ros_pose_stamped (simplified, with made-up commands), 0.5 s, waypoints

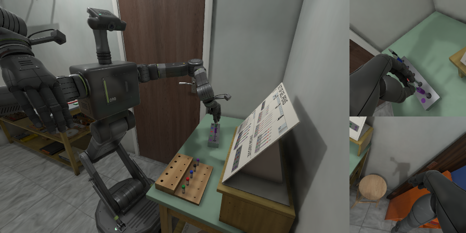R 370 -362 436, 0 0 -100, 100 0 0, 96, tips 15 -12 123, 21 106 124, 4 106 125, -13 107 122, -28 104 102. L 470 339 175, 10 4 -99, 13 -99 -3, 2, tips 15 -38 124, 24 -57 125, 6 -54 125, -10 -41 61, -22 -40 55. Base. Camera 797 -464 589, -56 72 -42, 79 61 -2
right_pose: {position: {x: 0.3703, y: -0.3625, z: 0.4359}, orientation: {x: -0.707, y: -0.707, z: 0.000, w: 0.002}}
right_gripper: {position: 0.0960}
right_thumb: {thumb_x: 0.0149, thumb_y: -0.0121, thumb_z: 0.1231}
right_index: {index_x: 0.0211, index_y: 0.1057, index_z: 0.1242}
right_middle: {middle_x: 0.0039, middle_y: 0.1063, middle_z: 0.1253}
right_ring: {ring_x: -0.0125, ring_y: 0.1067, ring_z: 0.1216}
right_little: {little_x: -0.0282, little_y: 0.1044, little_z: 0.1022}
left_pose: {position: {x: 0.4702, y: 0.3390, z: 0.1749}, orientation: {x: -0.997, y: -0.064, z: -0.050, w: 0.019}}
left_gripper: {position: 0.0025}
left_thumb: {thumb_x: 0.0154, thumb_y: -0.0379, thumb_z: 0.1244}
left_index: {index_x: 0.0242, index_y: -0.0568, index_z: 0.1251}
left_middle: {middle_x: 0.0063, middle_y: -0.0540, middle_z: 0.1251}
left_ring: {ring_x: -0.0104, ring_y: -0.0407, ring_z: 0.0612}
left_little: {little_x: -0.0217, little_y: -0.0405, little_z: 0.0553}
base: {forward: 0.0000, left: 0.0000, turn_left: 0.000}

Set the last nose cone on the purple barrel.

right_pose: {position: {x: 0.3701, y: -0.3624, z: 0.4360}, orientation: {x: -0.707, y: -0.707, z: 0.000, w: 0.002}}
left_pose: {position: {x: 0.4711, y: 0.3367, z: 0.1676}, orientation: {x: -0.997, y: -0.063, z: -0.050, w: 0.019}}
left_gripper: {position: 0.0004}
left_thumb: {thumb_x: 0.0174, thumb_y: -0.0449, thumb_z: 0.1224}
left_index: {index_x: 0.0222, index_y: -0.0528, index_z: 0.1241}
left_middle: {middle_x: 0.0062, middle_y: -0.0524, middle_z: 0.1241}
left_ring: {ring_x: -0.0104, ring_y: -0.0417, ring_z: 0.0592}
left_little: {little_x: -0.0207, little_y: -0.0405, little_z: 0.0533}
base: {forward: -0.0001, left: -0.0001, turn_left: 0.000}
